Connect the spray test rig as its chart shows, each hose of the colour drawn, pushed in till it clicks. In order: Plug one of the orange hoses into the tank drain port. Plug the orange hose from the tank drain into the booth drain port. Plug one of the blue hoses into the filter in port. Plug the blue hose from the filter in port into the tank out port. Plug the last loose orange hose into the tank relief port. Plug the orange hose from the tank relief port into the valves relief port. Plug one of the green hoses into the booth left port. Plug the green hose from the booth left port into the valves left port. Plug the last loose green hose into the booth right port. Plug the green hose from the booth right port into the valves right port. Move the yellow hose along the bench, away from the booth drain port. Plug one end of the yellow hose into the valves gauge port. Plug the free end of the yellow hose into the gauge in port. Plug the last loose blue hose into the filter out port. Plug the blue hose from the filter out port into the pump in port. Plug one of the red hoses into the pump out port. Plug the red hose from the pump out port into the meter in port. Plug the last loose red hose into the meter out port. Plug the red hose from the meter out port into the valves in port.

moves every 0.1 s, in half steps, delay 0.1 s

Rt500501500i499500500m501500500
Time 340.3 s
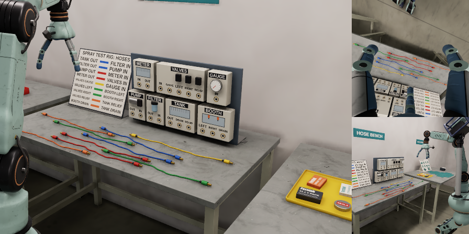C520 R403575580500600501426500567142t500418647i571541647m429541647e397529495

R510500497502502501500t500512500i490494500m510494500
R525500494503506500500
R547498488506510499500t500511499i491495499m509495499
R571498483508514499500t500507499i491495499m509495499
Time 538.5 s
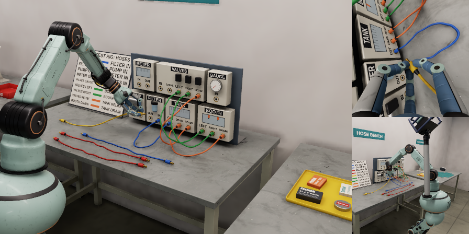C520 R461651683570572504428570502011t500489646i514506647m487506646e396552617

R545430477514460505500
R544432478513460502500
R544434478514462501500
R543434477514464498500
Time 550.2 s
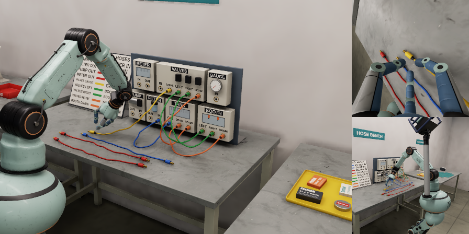C520 R408675688444578528570563465025t500479646i518510647m482510646e411564621

hold
R500500500500500500500
R500500500
hold
R496502502500500503500
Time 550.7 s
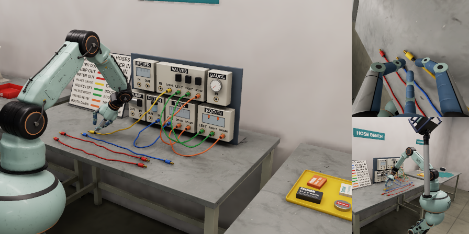C520 R407675688443578528570563466025t500479646i518510647m482510646e411564621

R489506504504500508500
R480510510508500516500
R474516515510500523500
R474520515512500524500
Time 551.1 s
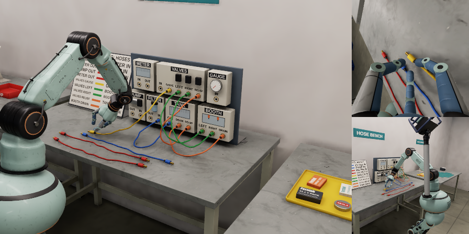C520 R404677690437572530565570469025t500479646i518510647m482510646e413569623

R478526509510500520500
R488528506506500512500
R495526504
R497516500
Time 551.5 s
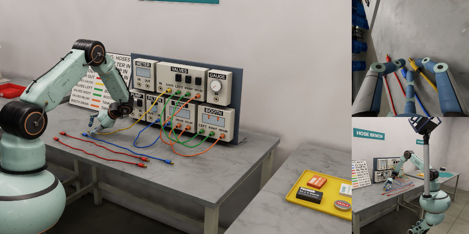C520 R400682692429562534556579473025t500479646i518510647m482510646e416576626

R498508499
hold
Rm500501500
Ri500502501m500502501
Ri500503501
R496504502
R496506502
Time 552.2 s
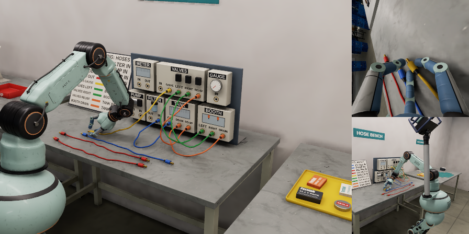C520 R400683692429562534556579474024t500479646i518509646m482509646e416577627

Ri501504501m499503501
hold
Ri501505501m499504501
hold
Rt500509500i485493494m515493494
Rm516493494
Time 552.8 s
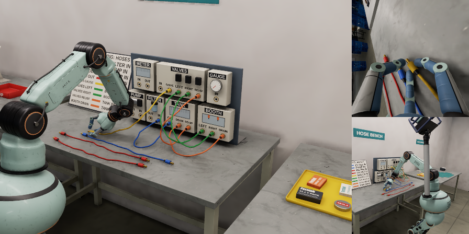C520 R399684692429562534556579474020t500481646i516508646m484508646e416577627

Ri487494495m513494495
Ri489498496m512498496
Rt500503500i489500496
Rt500505499
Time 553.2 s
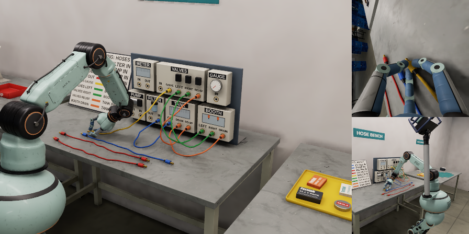C520 R399684692429562534556579473012t500487647i514505646m487505646e416577627

Rt500506499
hold
Rt500500499
Rt500500498
Rt500499497
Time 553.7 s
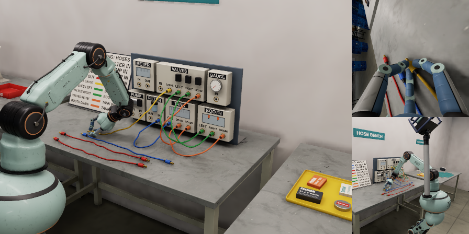C520 R399684692429562534556579473012t500488647i513506646m487505646e416577627

Rt500500497
Rt500501498
Rt500501500
R500496500
R500490500
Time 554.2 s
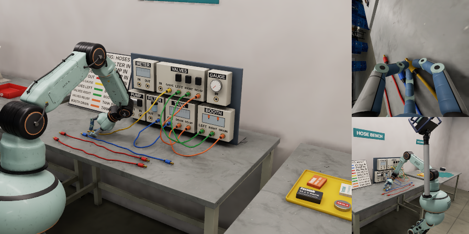C520 R399684692429562534556579473011t500488645i514505646m487505646e416577627

R500482500
R503472500
R511462498
R517460498
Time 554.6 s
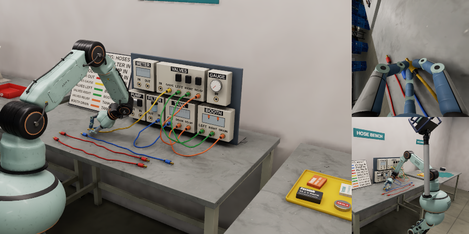C520 R400679692429562534556579473011t500489645i514505646m487505646e415573625

R515470496
R511482498
hold
hold
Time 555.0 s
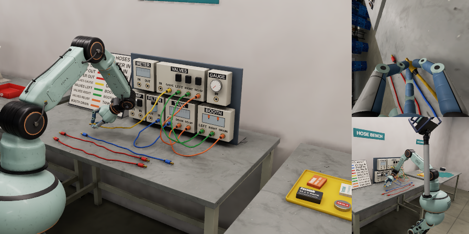C520 R403673691429562534556579473011t500489645i514505646m487505646e415570623

hold
R504498485496504502500
R508494466489510504500
R518486441484520508500
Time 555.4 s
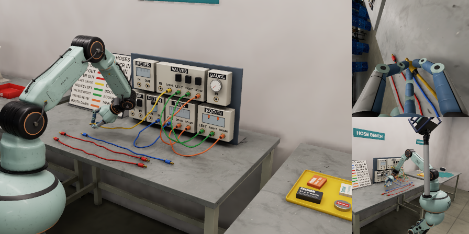C520 R403673688429562534553579468011t500489645i514505646m487505646e416569621

R531478420477530510500
R554468413477540510500
R571460420478542509500
R582454429482544507500
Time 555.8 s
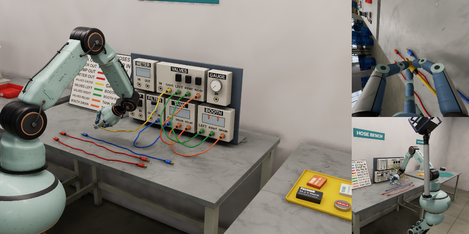C520 R414667671436563544535575444011t500488645i514505646m487505646e418558609

R587452435486544505500
R590450438489544502500
R588452441490544500500
R589452442493544500500
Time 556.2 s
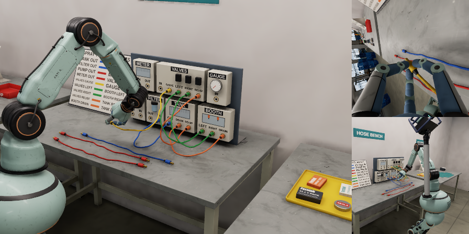C520 R433656657452566558512570430011t500488645i514505646m487505646e418547594

R589450442494542501500
R589450439496542499500
R588452441496542499500
R588452441497542498500
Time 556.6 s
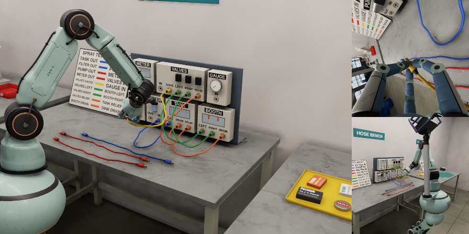C520 R453646644472567568488568428011t500488645i514505646m487505646e415541583

R590452441498540499500
R588452441498540499500
R588450441500540497500
R588452441502538497500
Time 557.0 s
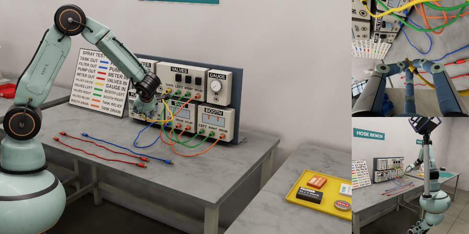C520 R473635631494568573468568434011t500488645i514505646m487505646e411537575

R590452441502536497500
R591454446502534497500
R592456455504534498500
R599462475506530499500
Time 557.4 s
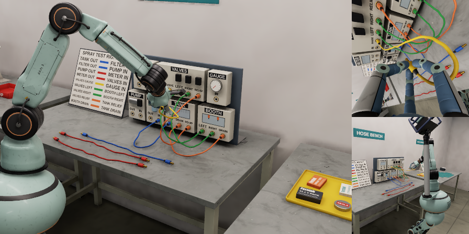C520 R493624619515566574453570447011t500488645i514505646m487505646e412536571

R604470501507524500500
R603482533510516500500
R596494558510508500500
R593500573511506498500
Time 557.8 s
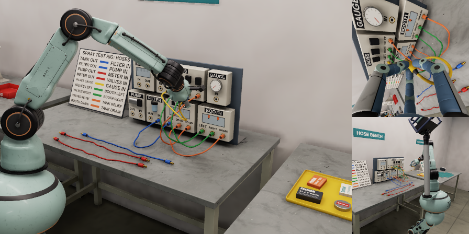C520 R516620624523561575446573457011t500488645i514506646m487505646e424543572

R589504578511506498500
R580512573511506498500
R565520567512504501500
R549530558509504504500
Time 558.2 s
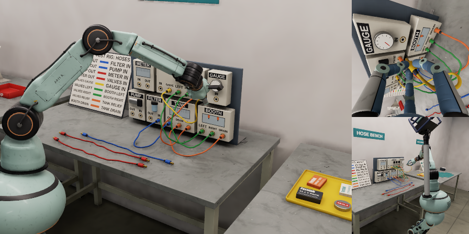C520 R533621639525556579444575465011t500488645i514506646m487505646e438557577

R535538549506504505500
R524534541505502504500
R517526528506502502500
R508514513
